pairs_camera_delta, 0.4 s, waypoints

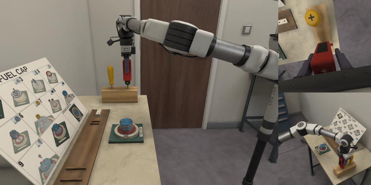R -62 -123 873, 1 93 36, -2 -36 93, 56. Camera 385, -1 -93 -37

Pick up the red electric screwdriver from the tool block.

position x=+0 y=+0 z=+0 grip=-40
